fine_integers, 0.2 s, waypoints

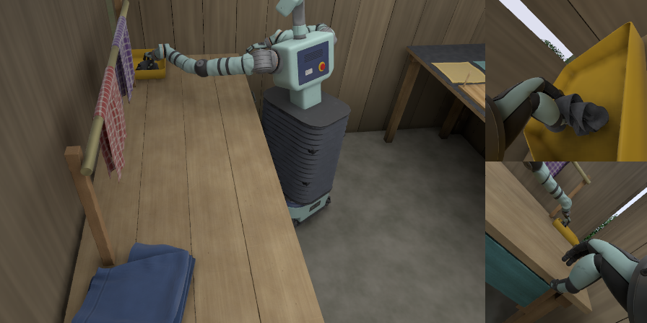R 473 -33 863, 23 36 -91, 50 76 42, 40, tips 13 13 104, 18 66 105, 4 66 105. L 770 504 850, 33 9 -94, -90 -28 -34, 4, tips -4 -28 102, 17 -40 104, 6 -50 107. Base. Camera -1125 1412 1893, 57 -50 -66, -64 -77 4
47333,-3325,86297,8434,28351,6296,4018,1309,1301,10423,1755,6581,10518,353,6577,10550,77033,50363,84997,-22937,16998,-3091,379,-384,-2845,10165,1743,-3990,10437,594,-4978,10699,0,0,0

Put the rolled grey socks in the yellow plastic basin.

47358,-3322,86275,8512,28335,6291,4065,1309,1203,10461,1758,6608,10514,351,6571,10554,76904,50230,84256,-22926,17028,-3079,0,1638,-6597,8326,1555,-1860,9148,417,-3182,9769,-16,1,1
